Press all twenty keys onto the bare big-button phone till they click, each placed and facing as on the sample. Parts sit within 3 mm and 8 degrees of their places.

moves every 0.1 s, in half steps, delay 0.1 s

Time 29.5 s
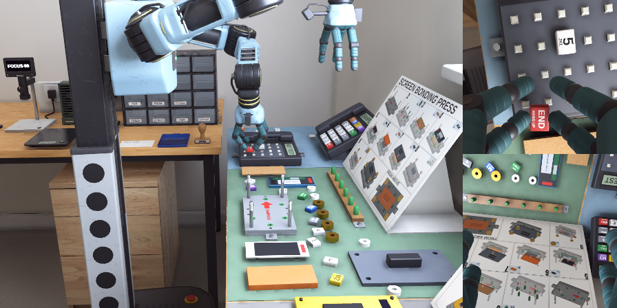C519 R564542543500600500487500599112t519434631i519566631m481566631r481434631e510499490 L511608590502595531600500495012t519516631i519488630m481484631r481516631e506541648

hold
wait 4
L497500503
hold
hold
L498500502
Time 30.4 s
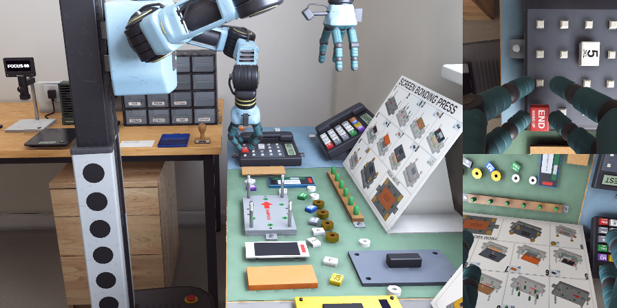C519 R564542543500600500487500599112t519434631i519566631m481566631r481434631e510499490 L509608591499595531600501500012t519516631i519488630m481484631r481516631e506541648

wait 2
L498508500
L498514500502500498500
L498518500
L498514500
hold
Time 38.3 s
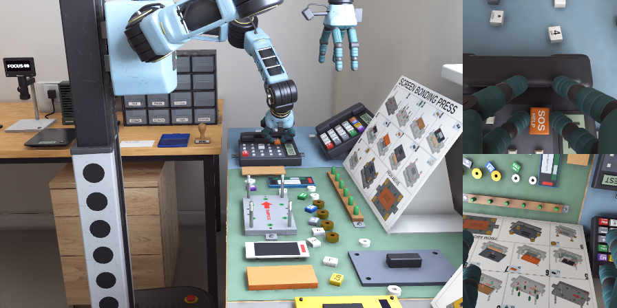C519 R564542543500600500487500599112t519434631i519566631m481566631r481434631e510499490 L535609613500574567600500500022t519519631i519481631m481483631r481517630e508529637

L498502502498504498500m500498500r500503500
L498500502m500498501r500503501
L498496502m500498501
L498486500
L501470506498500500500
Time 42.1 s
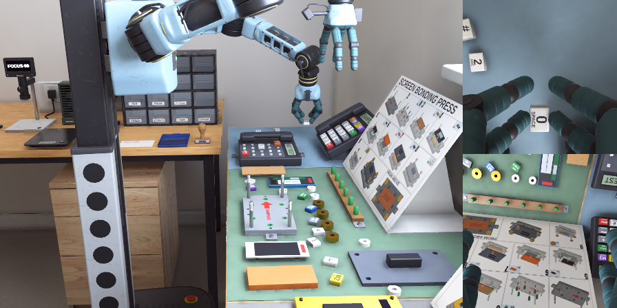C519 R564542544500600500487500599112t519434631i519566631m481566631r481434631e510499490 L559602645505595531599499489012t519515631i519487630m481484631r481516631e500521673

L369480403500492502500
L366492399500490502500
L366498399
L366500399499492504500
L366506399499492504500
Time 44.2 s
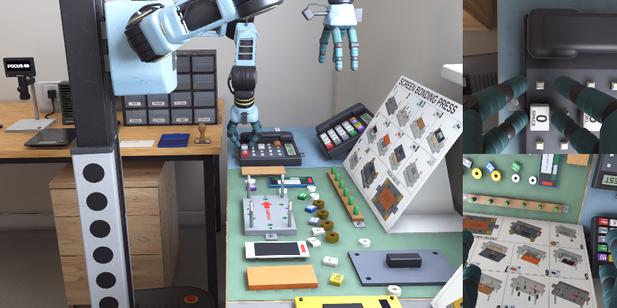C519 R564542543500600500487500599112t519434631i519566631m481566631r481434631e510499490 L509611607500595532600500500026t519522631i519479631m481478631r481520631e506526658

L498486500m500498500
L499470506500504500500r500504501
L504446536498526500500
L510430570498552500500r500501500
L516440607498582500500
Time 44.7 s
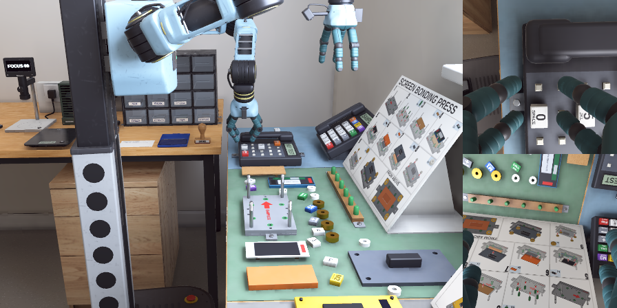C519 R564542543500600500487500599112t519434631i519566631m481566631r481434631e510499490 L510604611504595531599500489031t519523631i519476631m481476631r481524631e504521663

L520462633500602500500e422438633
L523482645500614500500
L521492645500618500500e359488655
L517498640500618500500e323532657
L515504638502618500500e294568639
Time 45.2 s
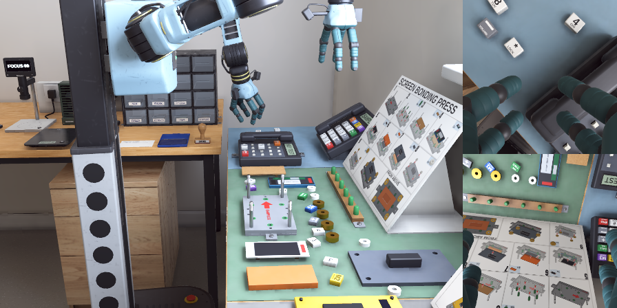C519 R564542544500600500487500599112t519434631i519566631m481566631r481434631e510499490 L515599638524595518564499423031t519523631i519476631m481476631r481524631e481514694

Re503500503 L515522636502614500500e290578603
L512544633504608499500
L509578605503584497500
L506602570503556497500
L502596534502530498500
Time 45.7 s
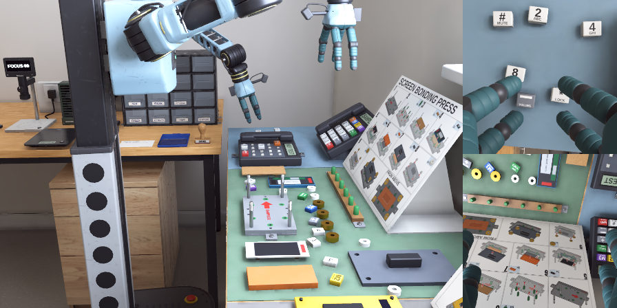C519 R564542544500600500487500599112t519434631i519566631m481566631r481434631e511499490 L518607660530595501505499400031t519523631i519476631m481476631r481524631e451525708

L499572513
L497540503
hold
hold
L498502498
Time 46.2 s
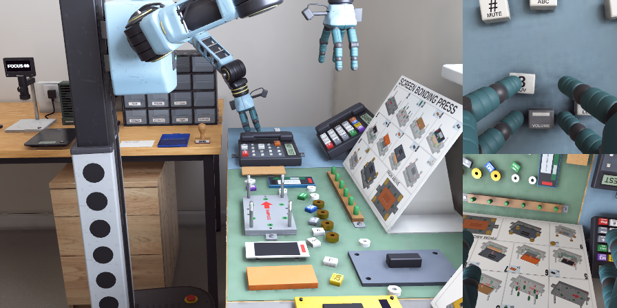C519 R564542544500600500487500599112t519434631i519566631m481566631r481434631e511499490 L518619663531595498496500400031t519523631i519476631m481477631r481524631e452527707

hold
hold
L500500498t500496500i500505500m500504500r500496500
L499500496
Lt500496500
Lt500499500i500501500m500502500r500499500
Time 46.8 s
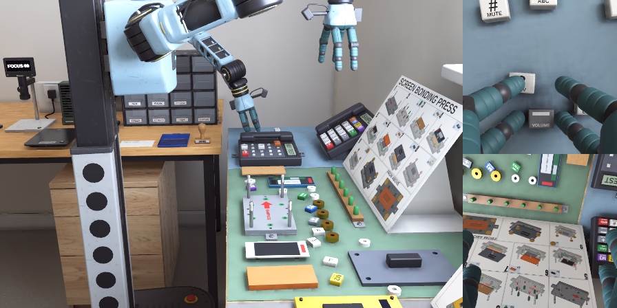C519 R564542544500600500487500599112t519434631i519566631m481566631r481434631e511499491 L518619663531595499496500400023t519520631i519480631m481479631r481521631e452527707

Lt500499499i500503499m500503499r500497499
hold
Lt500499500
Lr500498500
Lm500502500
L500494498
L498484498
L500458490
L499420469
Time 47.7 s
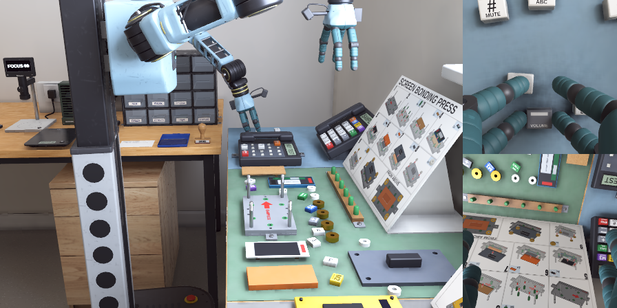C519 R564542544500600500487500599112t519434631i519566631m481566631r481434631e511499490 L518618662531595498496500400019t519518630i519483630m481480631r481519631e451527708

L500398438500498500500
L500402402
L501428370
L501458350502498500500
L503478341500498500500
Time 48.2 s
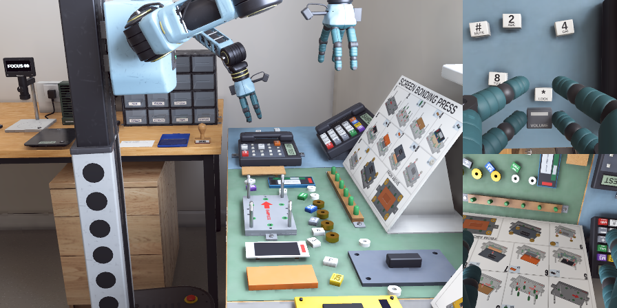C519 R564542544500600500487500599112t519434631i519566631m481566631r481434631e511499491 L519601646531595499497500400019t519518630i519483630m481480631r481519631e463524705

L500490338500498500500
L500496336498498500500
L498500336
L500504336498498498500e623522365
L500510338e604528355
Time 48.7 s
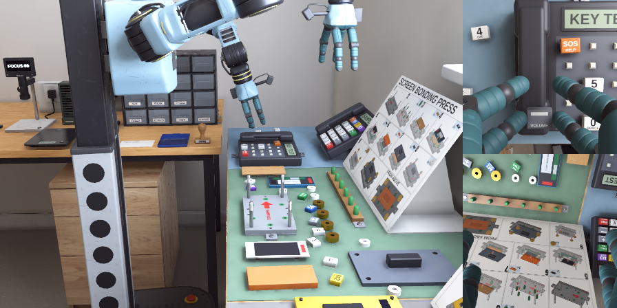C519 R564542544500600500487500599112t519434631i519566631m481566631r481434631e511499490 L519599617531595500499501400019t519518630i519483630m481480631r481519631e488526689

L501526350498498498500e582532356
L499548377
L499558414
L498550455
L498534484
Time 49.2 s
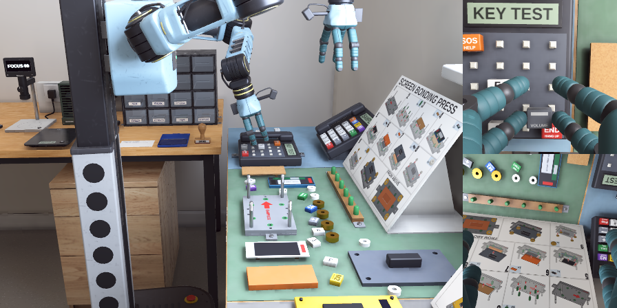C519 R564542543500600500487500599112t519434631i519566631m481566631r481434631e511499490 L520607587531595500501500400019t519518631i519483630m481480631r481519631e505534660

hold
hold
hold
hold
L498504502
L501508504498500500500t500501500i500499501m500501500r500499500
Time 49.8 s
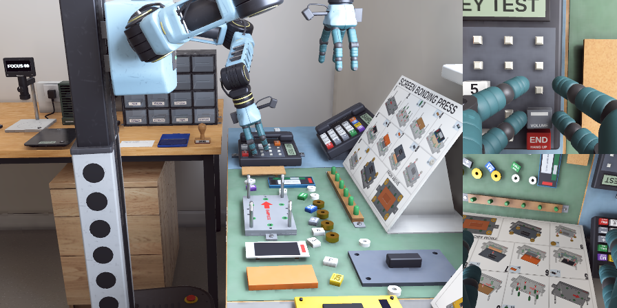C519 R564542543500600500487500599112t519434631i519566631m481566631r481434631e511499490 L520610586531595500500500400019t519518631i519483630m481480631r481519631e504535660

Lt500503500i500496501m500498500r500502500
Lt500505500i500494501m500497500r500504500
Lm500496500
L498498500i500496500
L496486501
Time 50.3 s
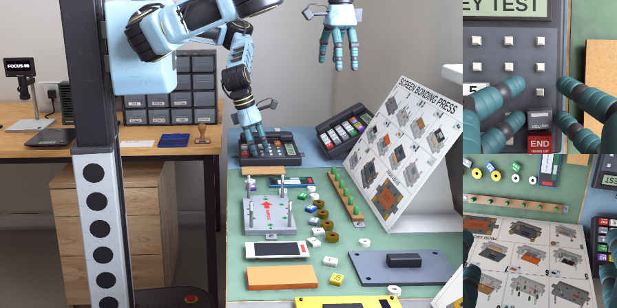C519 R564542543500600500487500599112t519434631i519566631m481566631r481434631e511499490 L520611587531595499500499400028t519523631i519478631m481477631r481523631e504536660

L499470504500504500500
L511446530500524500500
L526430562500548500500
L542438595500574500500
L551460618500590500500
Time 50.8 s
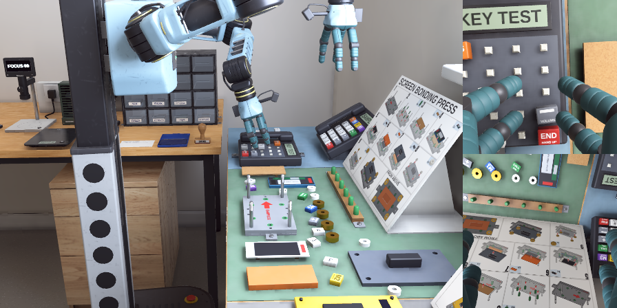C519 R564542543500600500487500599112t519434631i519566631m481566631r481434631e511499490 L522603592530595494485499401030t519523631i519477631m481476631r481523631e501528672

L554482629500600500500
L555492633500604498500
L553498636500606498500
L553502636502606498500
L551520634502604498500
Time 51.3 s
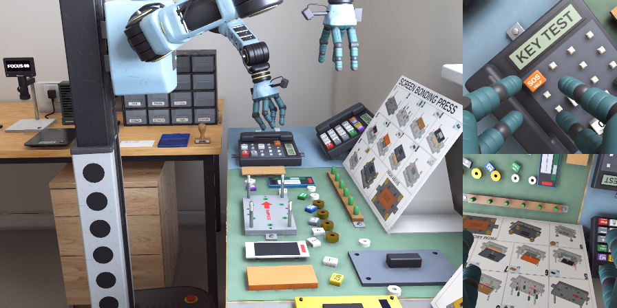C519 R564542544500600500487500599112t519434631i519566631m481566631r481434631e510499490 L532599615521595478430499429031t519523631i519476631m481476631r481523631e486523691

L547542625502598498500
L534578597500576498500
L521602565500552498500e515542486
L510598533
L503572514502512498500
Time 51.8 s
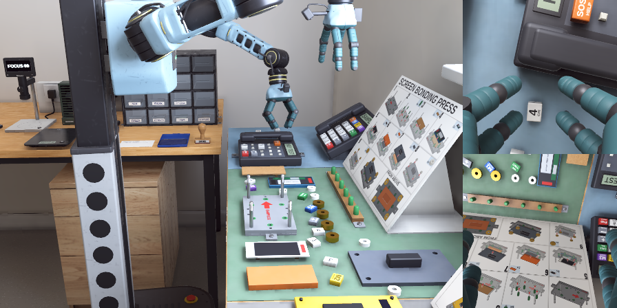C519 R564542544500600500487500599112t519434631i519566631m481566631r481434631e510499490 L541612639504595469401499483031t519523631i519476631m481476631r481523631e481529695

L498540502
hold
hold
hold
Lm500501501
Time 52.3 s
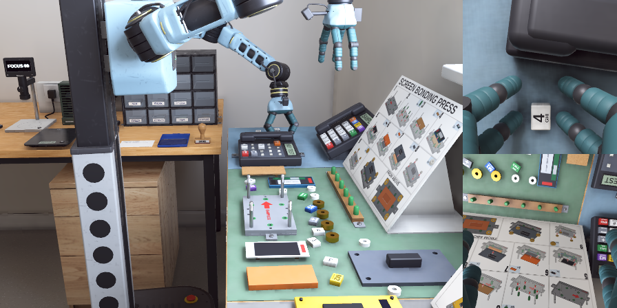C519 R564542544500600500487500599112t519434631i519566631m481566631r481434631e511499490 L542619639504595469401500486031t519523631i519476631m481476631r481523630e482531694

Lr500501501
Lt500496501i500504501m500509501r500496501
L495502497i500504500m500504500
L495502495t500496500i500505500m500505500r500495500
Lt500495500i500506500m500506500r500494500
Lr500494500
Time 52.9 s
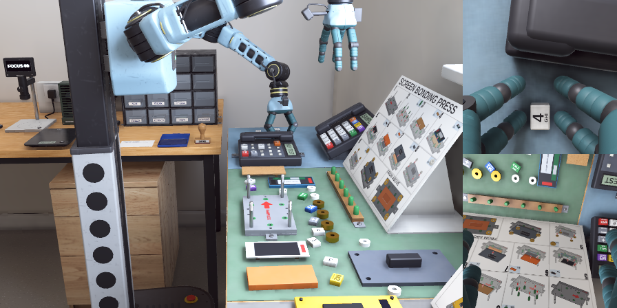C519 R564542544500600500487500599112t519434631i519566631m481566631r481434631e511499490 L541619639504595470401500486023t519519631i519480631m481480631r481521631e482531694

hold
Lt500497499i500504499m500505499r500496499
Lt500497499i500504499m500505499r500496499
L496500499t500499500i500501500m500502500r500498500
L496490499m500502500r500498500
L496474499i500498501m500503500r500498500
L498432498t500501500i500499500m500503499
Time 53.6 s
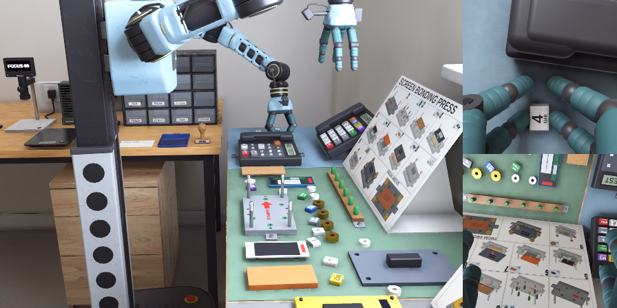C519 R564542544500600500487500599112t519434631i519566631m481566631r481434631e511499490 L541618639504595469401500486012t519514631i519486631m481483632r481516631e482531694

L494398493i500499500m500503499r500497499
L478392466500504500500m500503499
L459412436500508500500m500503499r500496499
L441448405500512502500e516476490
L431476385500514502500e532484476
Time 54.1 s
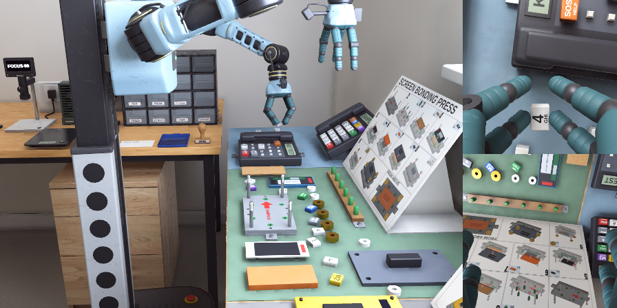C519 R564542544500600500487500599112t519434631i519566631m481566631r481434631e510499490 L538601633504595469401501488014t519515631i519485631m481484632r481516631e479524696

L426500375500514502500m500504498r500496499e544492467
L427516377500514500500e552500457
L438540399498512500500
L453558429498510500500r500495499
L472556459m500504499
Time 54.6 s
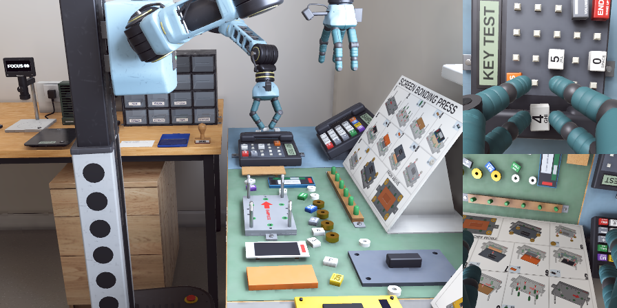C519 R564542543500600500487500599112t519434631i519566631m481566631r481434631e511499490 L524603610501595470400500498014t519515631i519485631m481484631r481516632e488524688

L486542483
L493522495r500495498
Lm500505499
Lr500495498
Lr500495498
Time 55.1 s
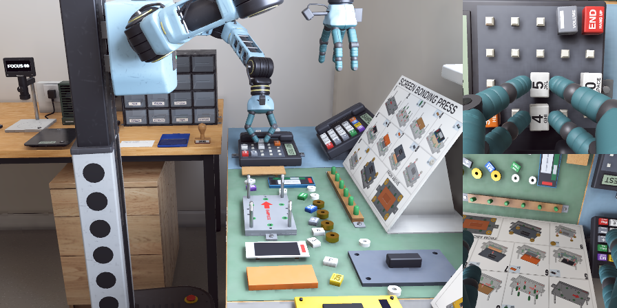C519 R564542544500600500487500599112t519434631i519566631m481566631r481434631e511499490 L522610607500595469400500500014t519515631i519485631m481484631r481516631e490527687

hold
hold
Lm500506498
Lt500506500i500494500m500500498r500501498
L498504500t500508500i500491500m500496499r500505499
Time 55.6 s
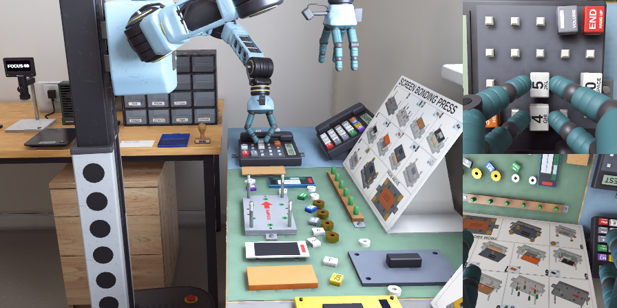C519 R564542544500600500487500599112t519434631i519566631m481566631r481434631e511499490 L522610607500595469400500500014t519515631i519485631m481484631r481515631e490527687

L498506498498502498500i500492500m500495499r500506499
L498506498m500494500r500506500
hold
Lm500497501r500503501
L498498500m500496501
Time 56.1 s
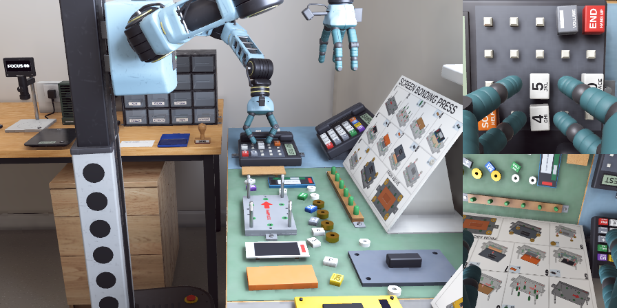C519 R564542544500600500487500599112t519434631i519566631m481566631r481434631e511499490 L522611607500595468400501500031t519523631i519476631m481479630r481521630e490528687

L498486500r500504501
L499472506500496500500m500495501r500504501
L502446534500474500500
L505430569500448500500m500499500r500501500
L510438606500422500500m500501500
L509462631500404500500r500499500
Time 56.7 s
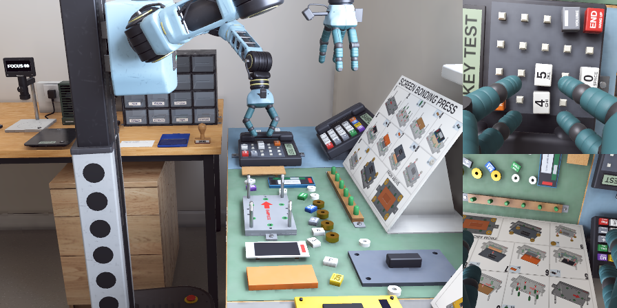C519 R564542543500600500487500599112t519434631i519566631m481566631r481434631e510499490 L523603613506595469401501484031t519523631i519476631m481475631r481524631e482523694

L511484645500394502500
L510496652500390502500
L510500654502392502500
L508506652502392502500e409502533
L507522646502396502500
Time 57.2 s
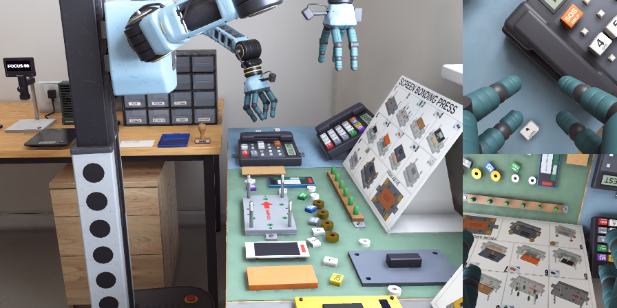C519 R564542544500600500487500599112t519434631i519566631m481566631r481434631e511499490 L526599642525595480437500422031t519523631i519476631m481476631r481523631e459524706

L504546636502404502500
L502580606502426502500
L500602574502450502500
L498596537502472500500
L498572517
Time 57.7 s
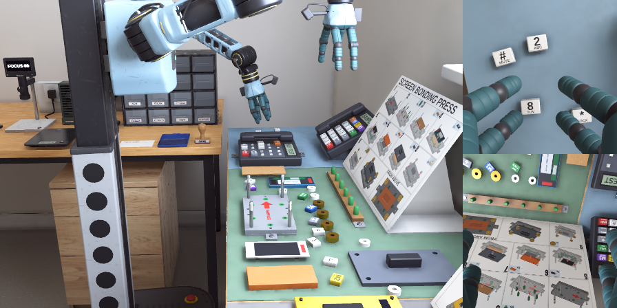C519 R564542544500600500487500599112t519434631i519566631m481566631r481434631e511499490 L527610665530595495485499401031t519523631i519476631m481476631r481523631e453526707

L497540505
hold
L498506498
hold
hold
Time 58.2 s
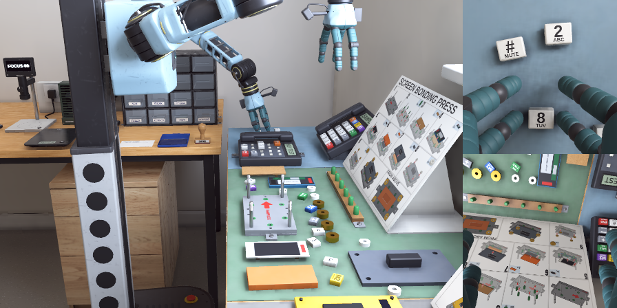C519 R564542544500600500487500599112t519434631i519566631m481566631r481434631e511499490 L527619667531595497491500400031t519523631i519476631m481476631r481523631e456528706

L498502498t500495500i500505500m500505500r500496500
L497500497500502500500
Li500505500r500496500
Lt500499500m500502500r500498500
Lt500498499i500504499m500504499r500497499
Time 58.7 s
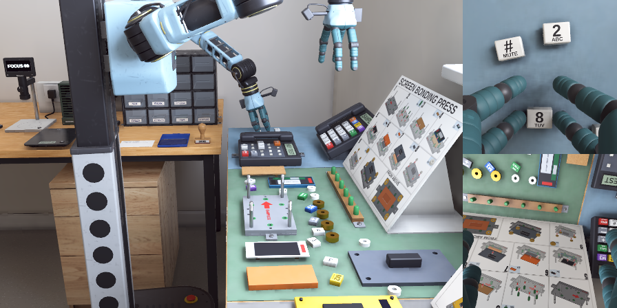C519 R564542544500600500487500599112t519434631i519566631m481566631r481434631e511499491 L527619667531595497490500401020t519518631i519482631m481479631r481520631e456528706

Lr500497499
hold
Lt500499500
L500494498
L498482498
L497452488
L494414466500498500500
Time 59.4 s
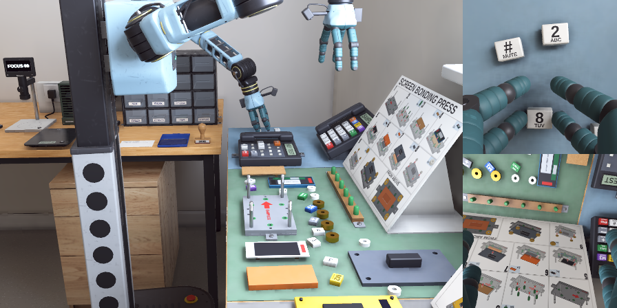C519 R564542544500600500487500599112t519434631i519566631m481566631r481434631e511499490 L527616666531595497490500401016t519517630i519484630m481480631r481519630e455528707

L491396432500496500500
L486404394e541474493
L483432364500494500500
L481462346500494500500
L482482338500492500500
